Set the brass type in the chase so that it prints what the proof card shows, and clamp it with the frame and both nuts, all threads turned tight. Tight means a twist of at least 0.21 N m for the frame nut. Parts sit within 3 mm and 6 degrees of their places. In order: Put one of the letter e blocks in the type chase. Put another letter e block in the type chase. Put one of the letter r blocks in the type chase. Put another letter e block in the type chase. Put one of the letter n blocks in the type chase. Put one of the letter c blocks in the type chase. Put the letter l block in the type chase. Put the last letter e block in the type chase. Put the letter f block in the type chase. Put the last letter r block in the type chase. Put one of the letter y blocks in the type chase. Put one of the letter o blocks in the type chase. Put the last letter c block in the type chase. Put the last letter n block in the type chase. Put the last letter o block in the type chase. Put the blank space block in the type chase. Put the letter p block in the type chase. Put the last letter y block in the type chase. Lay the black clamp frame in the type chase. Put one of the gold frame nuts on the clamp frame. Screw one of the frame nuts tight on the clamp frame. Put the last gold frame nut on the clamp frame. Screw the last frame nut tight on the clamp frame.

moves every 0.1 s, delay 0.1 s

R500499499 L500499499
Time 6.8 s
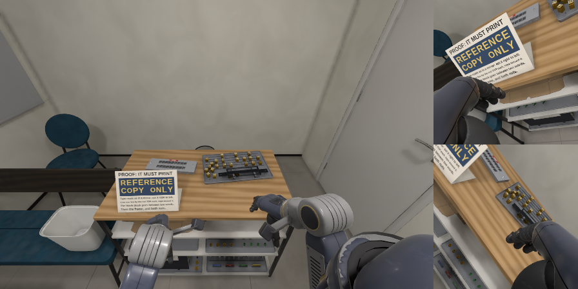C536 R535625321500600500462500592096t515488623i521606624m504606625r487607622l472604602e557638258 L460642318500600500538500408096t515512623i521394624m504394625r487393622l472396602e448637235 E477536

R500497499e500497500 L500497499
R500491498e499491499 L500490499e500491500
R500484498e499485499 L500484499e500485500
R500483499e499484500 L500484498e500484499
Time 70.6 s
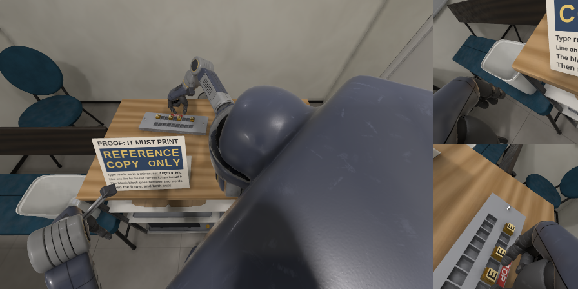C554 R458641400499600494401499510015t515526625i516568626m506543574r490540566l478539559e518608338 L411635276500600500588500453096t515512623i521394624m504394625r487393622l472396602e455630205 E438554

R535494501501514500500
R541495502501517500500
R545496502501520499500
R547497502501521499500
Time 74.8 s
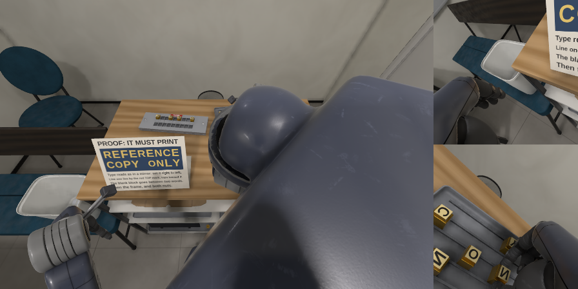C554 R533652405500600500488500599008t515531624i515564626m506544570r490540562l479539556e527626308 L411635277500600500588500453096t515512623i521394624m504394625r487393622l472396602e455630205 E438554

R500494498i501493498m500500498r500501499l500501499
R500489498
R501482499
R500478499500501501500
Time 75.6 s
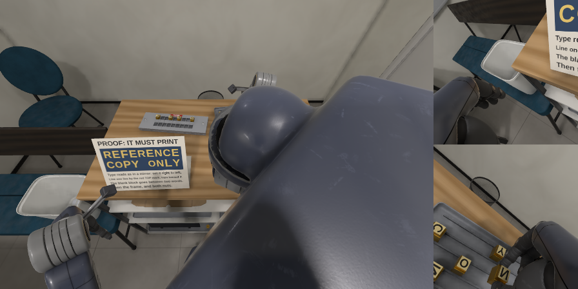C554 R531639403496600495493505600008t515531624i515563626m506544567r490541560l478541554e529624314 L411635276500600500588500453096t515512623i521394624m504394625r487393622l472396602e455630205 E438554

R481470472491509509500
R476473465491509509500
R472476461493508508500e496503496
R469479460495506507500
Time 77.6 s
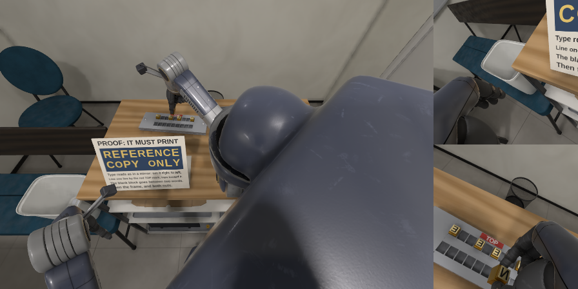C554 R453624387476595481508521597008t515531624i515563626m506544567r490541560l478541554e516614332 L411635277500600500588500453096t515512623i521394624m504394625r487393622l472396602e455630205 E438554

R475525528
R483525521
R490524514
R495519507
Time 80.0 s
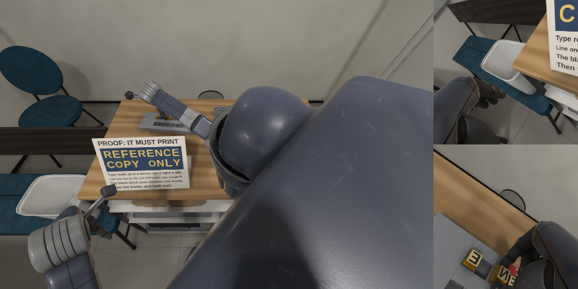C554 R440650401498600495507505600008t516530625i516563625m506544567r490541560l478541554e505611334 L411635276500600500588500453096t515512623i521394624m504394625r487393622l472396602e455630205 E438554

hold
hold
Rt499505499i500496499
Rt500502500i500499500
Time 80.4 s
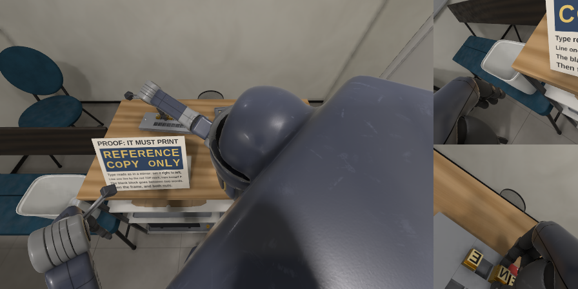C554 R439650401498600495507505600008t516530625i515563625m506544567r490541560l478541554e504611334 L411635277500600500588500453096t515512623i521394624m504394625r487393622l472396602e455630205 E438554

Rt500499500i500501500
Rt500498500i500502500
Rt500497500i500504500
Rt500496500i500504500
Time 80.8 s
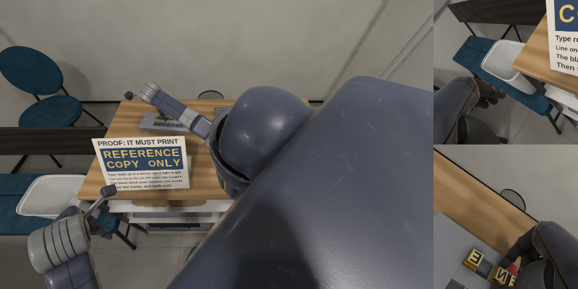C554 R439650401498600495507505600011t515528625i515564625m506544567r490541560l478541554e504611334 L411635277500600500588500453096t515512623i521394624m504394625r487393622l472396602e455630205 E438554

Ri500504500
Ri500504500
hold
hold
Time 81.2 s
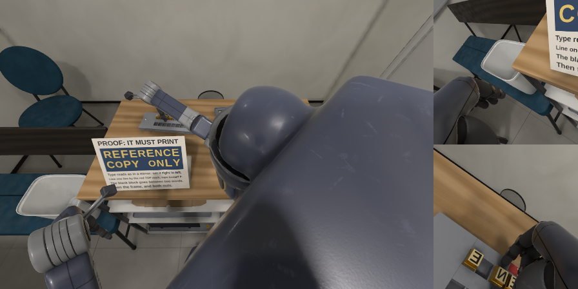C554 R439650401498600495507505600016t515525625i516568625m506544567r490541560l478541554e504611334 L411635277500600500588500453096t515512623i521394624m504394625r487393622l472396602e455630205 E438554

hold
R501495499
R501489499
R500482499i499499500m500500502r500500502l500500501
R501479499500499500500t500502500i499498500m500500507r500499506l501498505
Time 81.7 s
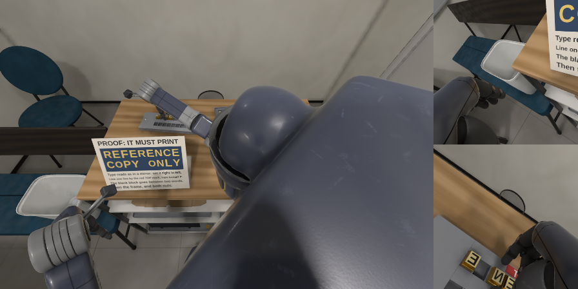C554 R440647401498600495507505600017t515525625i516570625m506544567r490541560l478541554e504611334 L411635276500600500588500453096t515512623i521394624m504394625r487393622l472396602e455630205 E438554

R506482500500495500500t500506499i500496499m500500506r500499505l501498504e507496505
R514488501501491500500t500502500i500498500m500500505l501499504e516500502
R521492502501487500500r500500501l500500501
R528494503500483500500t500498500
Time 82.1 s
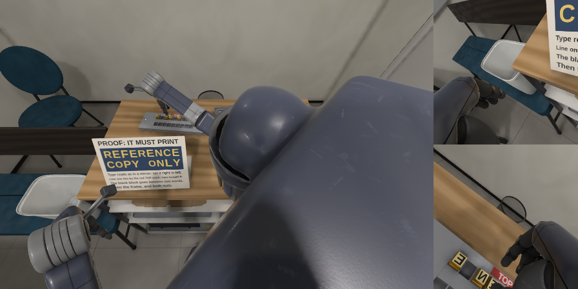C554 R444641402499600496497504600013t515528624i515567625m507543574r490540566l479539559e508610336 L411635276500600500588500453096t515512623i521394624m504394625r487393622l472396602e455630205 E438554

R533495505500478500500
R536496505501474500500
R538497505501472500500
R538498505501471500500
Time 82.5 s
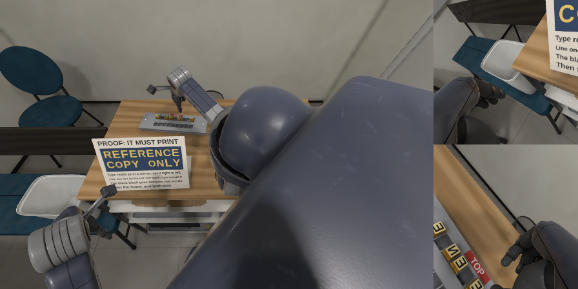C554 R458639404500600496463504593014t515526624i515567625m507543574r490540566l479539559e520613332 L411635276500600500588500453096t515512623i521394624m504394625r487393622l472396602e455630205 E438554

R538498506501471500500e527496497
R538499506501471500500e525492501
R538500506501471501500
R538501505501471501500
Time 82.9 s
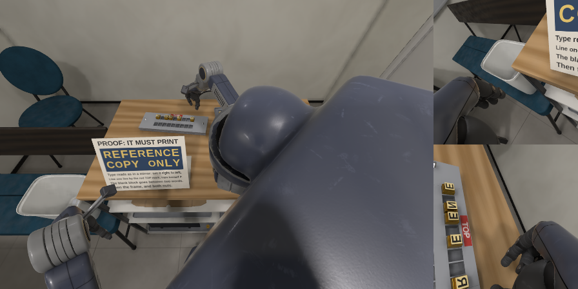C554 R475639407501600498427502568014t515526624i515567625m507543574r490540566l479539559e532612330 L411635276500600500588500453096t515512623i521394624m504394625r487393622l472396602e455630205 E438554

R538501505501471500500
R538502506500471500500
R537503505500471500500
R534504505501472501500
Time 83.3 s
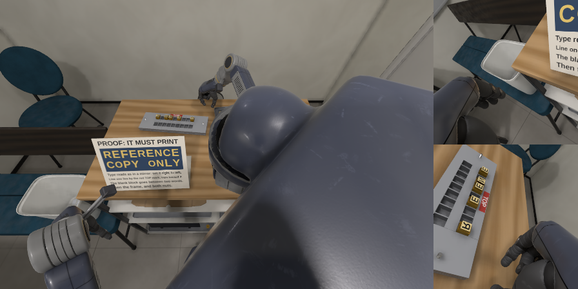C554 R494641411501600499403501525014t515526624i515567625m507543574r490540566l479539559e539604335 L411635276500600500588500453096t515512623i521394624m504394625r487393622l472396602e455630205 E438554

R528504504501476501500
R522504503501481501500
R516505501500485500500
R509505500500488500500
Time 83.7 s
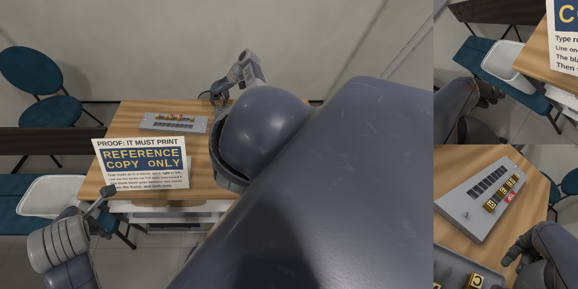C554 R504643412500600500400500494014t515526624i515567625m507543574r490540566l479539559e538595342 L411635276500600500588500453096t515512623i521394624m504394625r487393622l472396602e455630205 E438554

R504502499
hold
hold
hold
R501505492500499499500
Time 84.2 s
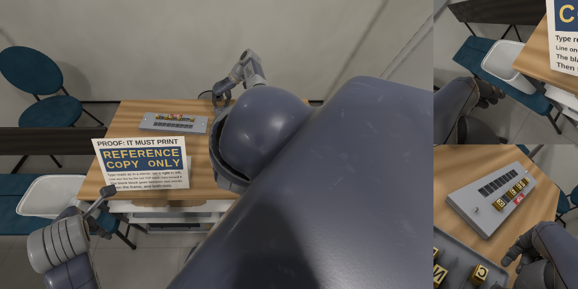C554 R505644412499600500401499489014t515526624i515567625m507543574r490540566l479539559e537593344 L411635276500600500588500453096t515512623i521394624m504394625r487393622l472396602e455630205 E438554

R502511486
R502513488
R502512493
R501511496
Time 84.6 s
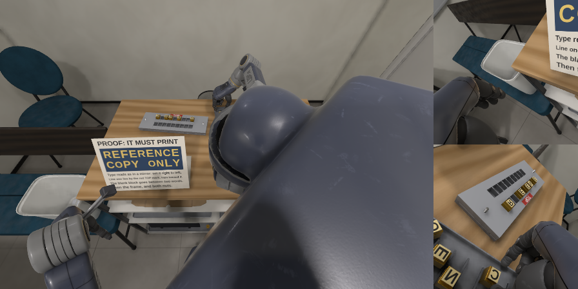C554 R505648409500600500401500488014t515526624i515567625m507543574r490540566l479539559e539598340 L411635276500600500588500453096t515512623i521394624m504394625r487393622l472396602e455630205 E438554

R500509498
hold
R500500499
Rt500505500i500496500
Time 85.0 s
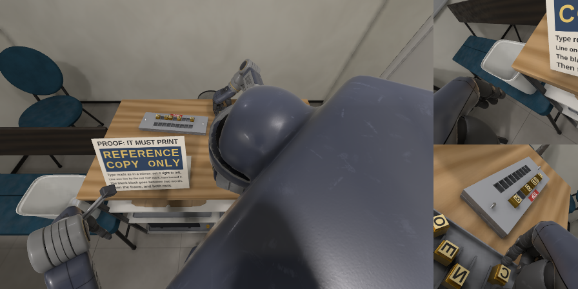C554 R505652408500600500401500488014t515526624i515567625m507543574r490540566l479539559e538599340 L411635276500600500588500453096t515512623i521394624m504394625r487393622l472396602e455630205 E438554

Ri500495500
Rt500505500i500495500
R500499498t500501500i500498500
Rt500504498i501494498m500500498r500500499l500500499
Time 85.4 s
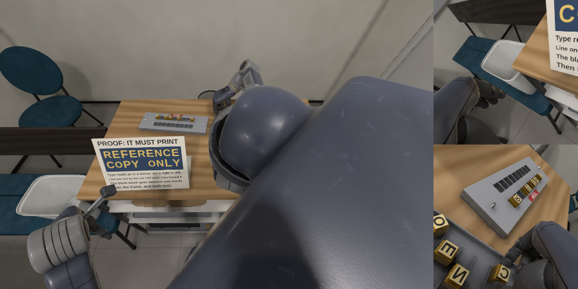C554 R505652408500600500401500488009t515530625i515564626m507543574r490540566l479539559e538599340 L411635276500600500588500453096t515512623i521394624m504394625r487393622l472396602e455630205 E438554

Rm500500497r500500497l500500497
Rt501506499i501493499m500500497
Rt501507499i501495499m500500497r500500497l501501497
Rm500500497r500500497
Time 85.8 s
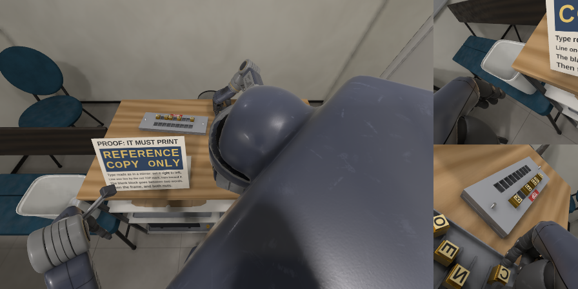C554 R505652408500600500401500488009t515530624i515563626m507544571r490540563l479539556e538599340 L411635276500600500588500453096t515512623i521394624m504394625r487393622l472396602e455630205 E438554

Rm500500497r500501498l500501498
hold
R500498499
R500494499
R500489499
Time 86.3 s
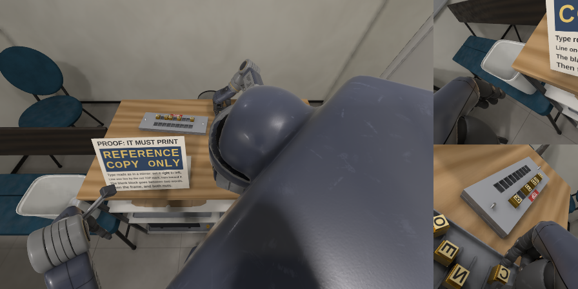C554 R505652408500600500401500488008t515530624i516563626m507544568r490541561l478540555e538599340 L411635276500600500588500453096t515512623i521394624m504394625r487393622l472396602e455630205 E438554

R501482499e506494501
R500478499
R498477501500504500500
R493478504499509499500
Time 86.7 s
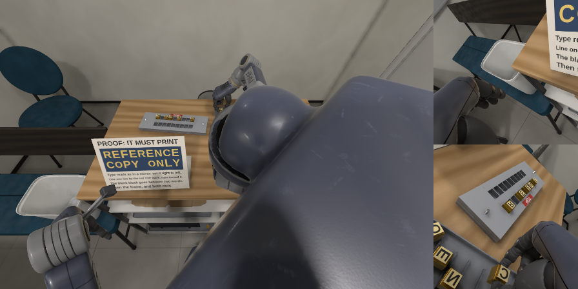C554 R505644408500600500401500489008t515530624i516563626m507544568r490541561l478540555e540597340 L411635276500600500588500453096t515512623i521394624m504394625r487393622l472396602e455630205 E438554

R484479506498514498500
R474478507498518498500
R466479506497523498500
R460481504496526498500
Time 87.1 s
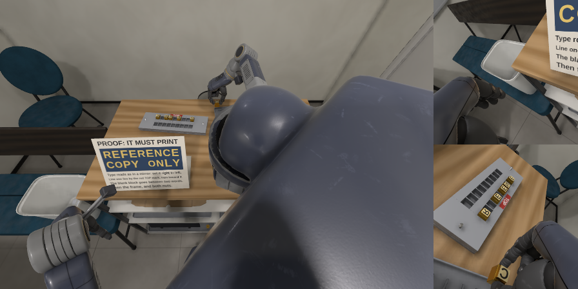C554 R498636411503600497400503509008t515530624i516563626m507544568r490541561l478540555e539597340 L411635276500600500588500453096t515512623i521394624m504394625r487393622l472396602e455630205 E438554

R456485500496528498500e489504501
R455489497496529498500e489505501
R455492495495530499500
R455495493495530500500
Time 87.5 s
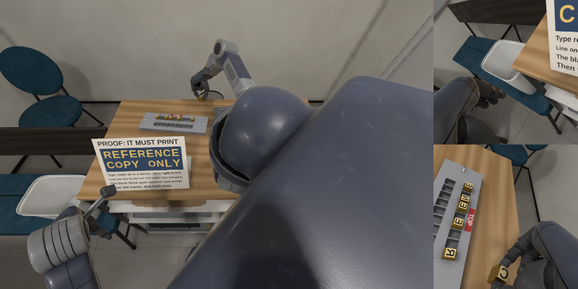C554 R479630412503599489413508548008t515530624i516563626m507544568r490541561l478540555e534599341 L411635276500600500588500453096t515512623i521394624m504394625r487393622l472396602e455630205 E438554

R455498490495530500500
R456500489495530501500
R457504488496530502500
R458507487496530502500
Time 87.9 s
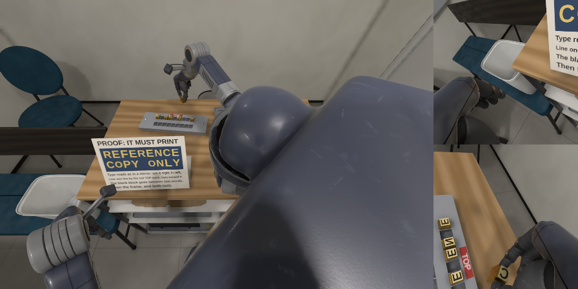C554 R459629408496598481443513581008t515530624i516563626m507544568r490541561l478540555e525601342 L411635276500600500588500453096t515512623i521394624m504394625r487393622l472396602e455630205 E438554

R460511487496529502500e474502500
R465515488496528503500
R473517491497525503500
R481517493497520502500
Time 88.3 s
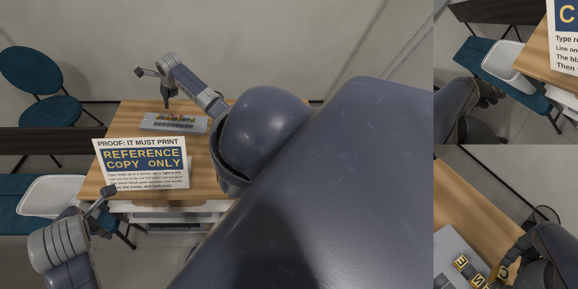C554 R440636403483596480487518597008t515530624i516564626m507544568r490541561l478540555e512604341 L411635276500600500588500453096t515512623i521394624m504394625r487393622l472396602e455630205 E438554

R491515495498516502500
R497511497499512502500
R499505499500506501500
hold
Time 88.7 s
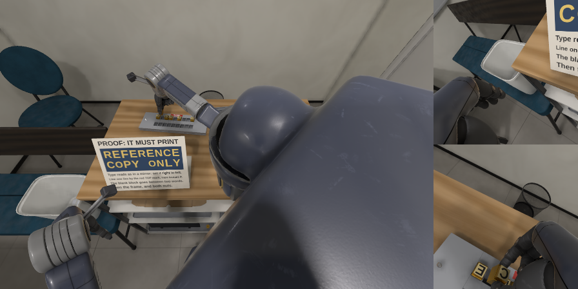C554 R435642402476595481507521598008t515530624i516564626m507544568r490541561l478540555e508606340 L411635276500600500588500453096t515512623i521394624m504394625r487393622l472396602e455630205 E438554

hold
R501498498
hold
R501500498
R501505498500500501500
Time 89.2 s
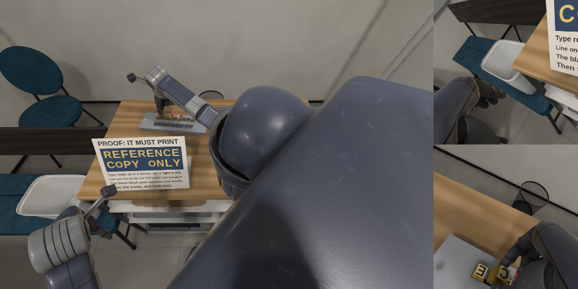C554 R435642402476595482508521598008t515530624i516564626m507544568r490541561l478540555e508606339 L411635276500600500588500453096t515512623i521394624m504394625r487393622l472396602e455630205 E438554

R501510498
R501510499500501501500
R500508499
R500505498
